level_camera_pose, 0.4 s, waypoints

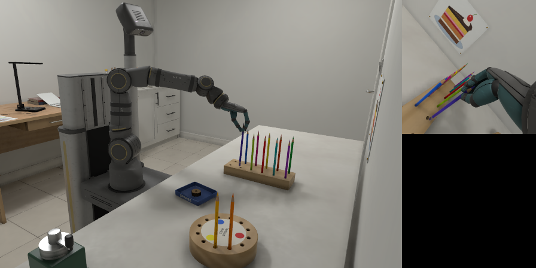R 164 278 1043, 26 96 -11, 88 -28 -38, 0, tips 13 33 103, 20 46 105, 5 43 104. Base. Camera 1252, 1 28 96, 100 -3 0
R541570511526596489588472462000t500500500i500500500m500500500 B500500500

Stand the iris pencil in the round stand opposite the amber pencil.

R541566511523597490589474462000t500503499i499498499m501500500
